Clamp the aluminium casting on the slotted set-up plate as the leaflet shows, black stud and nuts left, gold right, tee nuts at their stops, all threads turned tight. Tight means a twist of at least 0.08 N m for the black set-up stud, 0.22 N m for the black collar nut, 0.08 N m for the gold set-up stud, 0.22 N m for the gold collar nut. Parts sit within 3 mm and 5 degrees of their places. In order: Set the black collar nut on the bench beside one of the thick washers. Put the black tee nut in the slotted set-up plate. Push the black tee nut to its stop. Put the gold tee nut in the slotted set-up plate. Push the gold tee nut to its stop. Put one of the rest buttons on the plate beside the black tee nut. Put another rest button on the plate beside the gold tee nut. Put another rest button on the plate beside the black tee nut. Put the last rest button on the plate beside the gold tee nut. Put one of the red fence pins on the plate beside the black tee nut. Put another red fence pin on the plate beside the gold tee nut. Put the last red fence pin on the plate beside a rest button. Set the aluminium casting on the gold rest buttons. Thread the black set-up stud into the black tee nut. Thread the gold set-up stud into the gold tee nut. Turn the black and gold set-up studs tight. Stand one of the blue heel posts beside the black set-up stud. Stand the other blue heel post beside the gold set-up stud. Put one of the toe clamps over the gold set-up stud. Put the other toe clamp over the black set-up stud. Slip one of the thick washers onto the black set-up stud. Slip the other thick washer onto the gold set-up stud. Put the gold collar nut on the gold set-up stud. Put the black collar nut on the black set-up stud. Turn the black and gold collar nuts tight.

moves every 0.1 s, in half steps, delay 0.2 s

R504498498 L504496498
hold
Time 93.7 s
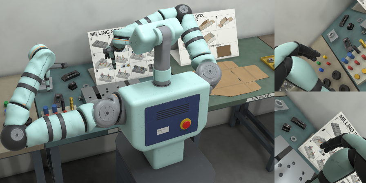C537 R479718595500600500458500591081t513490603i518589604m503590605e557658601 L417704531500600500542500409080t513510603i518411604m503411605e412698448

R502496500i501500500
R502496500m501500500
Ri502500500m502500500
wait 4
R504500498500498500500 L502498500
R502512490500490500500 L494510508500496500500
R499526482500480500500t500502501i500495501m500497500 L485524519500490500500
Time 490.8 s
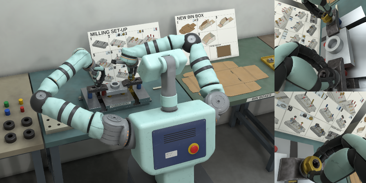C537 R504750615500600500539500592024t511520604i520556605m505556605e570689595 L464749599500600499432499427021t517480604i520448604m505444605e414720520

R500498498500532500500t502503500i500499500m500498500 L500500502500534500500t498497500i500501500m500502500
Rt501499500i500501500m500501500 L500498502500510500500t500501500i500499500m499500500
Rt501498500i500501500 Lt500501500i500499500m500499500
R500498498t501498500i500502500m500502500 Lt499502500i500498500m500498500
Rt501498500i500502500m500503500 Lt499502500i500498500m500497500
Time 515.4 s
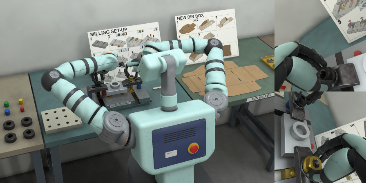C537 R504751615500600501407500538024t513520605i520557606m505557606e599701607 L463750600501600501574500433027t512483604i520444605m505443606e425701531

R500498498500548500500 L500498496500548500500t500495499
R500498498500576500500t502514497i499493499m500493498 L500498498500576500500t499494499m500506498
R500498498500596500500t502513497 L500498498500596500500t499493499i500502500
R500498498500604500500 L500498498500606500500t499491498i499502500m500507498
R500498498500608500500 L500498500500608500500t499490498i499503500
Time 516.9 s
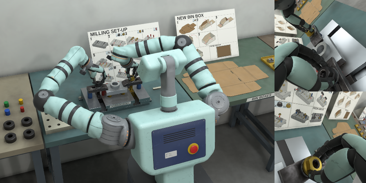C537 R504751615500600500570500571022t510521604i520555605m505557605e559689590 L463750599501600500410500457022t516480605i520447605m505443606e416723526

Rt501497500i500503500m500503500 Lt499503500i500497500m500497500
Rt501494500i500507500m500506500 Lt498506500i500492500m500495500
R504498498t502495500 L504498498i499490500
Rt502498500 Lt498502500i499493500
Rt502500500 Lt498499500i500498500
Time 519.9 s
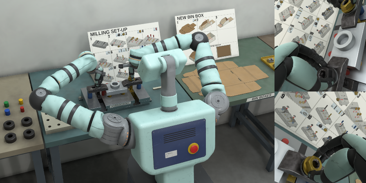C537 R504751615500600500502500600022t511521604i520555605m505556605e576688597 L463751599500600499463499407023t514480604i520445605m505442605e414716517

R500500500500572500500 L502498502502572498500t497488497m500507498
R500500500500542500500t502506499i500497499m500497499 L502498500500544500500t498494499i500502499m500503499
R502500500500516500500t501500500i500501500m501500500 Lt500501500i499500500m500499500
R502500500500490500500t501499500m500501500 L502500502500488500500i500499500m500499500
R500498500500464500500t501498500i500502500m500502500 L502498502500464500500t500502500i500499500m500498500
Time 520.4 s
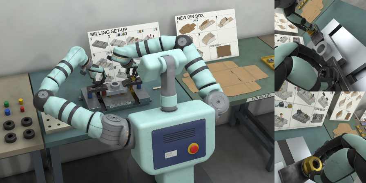C537 R504751615500600500569500572022t510521604i520555605m505556605e560688590 L463751599500600500410500456023t514480605i520445605m505443605e416723525

R502498500500436500500t501498500i500503500m500503500e543500524 L502498500500438500500t500502500i500498500m500497500
R502498500500412500500t501497500i500504500m500504500 L504498498500412500500t500503500i500496500m500496500
R504496500500398500500t502495500i500507500m500505500 L504496498500398500500t499504500i500493500m500496500
R504496498500394500500t502495500m500504500 L504496498500394500500t499503500i500494500m500497500
R502498498498394500500t502497500 L504496500500394500500t498502500i500497500m500498500
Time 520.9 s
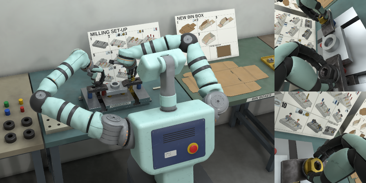C537 R504751615501600500532499595029t511517604i520558605m505559605e569687594 L463751600500600500437500422030t514484605i520442605m505440605e414719519

R502498500498394502500t501502500i500499500m500499500 L502496500500394500500t499498500m500501500
R502498500498394502500t500506500i500495500m500495500 L500496500500394500500t499493500i500505500m500505500e532456549
R502496498500394502500t500511500 L502496500500394500500
R502496500500408502500t500505500i500495500m500495500 L502494500500406502500t500499500i500505500m500505500
R502496502500430502500t500504500i500495500m500495500 L502496500500428502500i500505500m501500500
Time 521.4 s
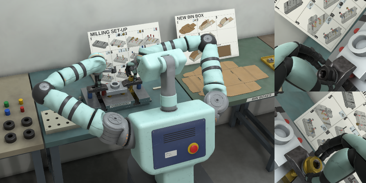C537 R504751615501600500438500578034t513515604i520562605m505561605e592694603 L463751600501600499531499405033t513484605i520437605m505439605e418709523

R500498500500456502500i500498499m500498499 L500498498500456502500i500504500m500499500
Rt499508498i499497499m500497498 Lt500495499i500501500m500501500
R500498498498512500500t499514496i499495498m500495497 L500496496500510500500t501491498i500501499m500504499
R500498498498536500500m500494498 L502498498500534500500t501490498m500505499
R500498498500562498500i499494499m500492498 L502498498500562500500t500491499i500502500m500505499
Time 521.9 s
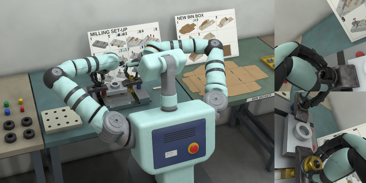C537 R504751615499600501406499534026t514520605i520558605m505558605e600701607 L463751600500600500577500436026t513482605i520444605m505441605e427700532

R502498500500588498500t501512497 L500498498500588500500t500491499i499502500
R502498500500602500500m500491497 L500500498500604500500t499491498i499502500m500507498
R502498500500606500500 L500500500500608500500t498489497i499503499m500509497
R502498502500606500500 L500500500500608500500t498488497i500504499m499510497
R502498502500606500500 L498500500500606498500
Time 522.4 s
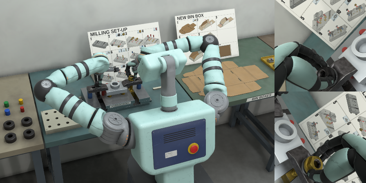C537 R504751615500600500445500584024t513521604i520557605m505559606e590693602 L463751600500600500523500403021t515478604i519446605m506442605e418710522

R504498500500606500500 L498500502500606498500
R504498500500606500500 L500500502500608500500t496487497
R502498500500592500500 L500500502500594500500
R502498500500570500500t502513497i499497499m500493498 L500500504500572498500t495488497
R504498498500542500500t501506499i500498500m500497499 L500500502500544498500t497494499i500502500m500504499
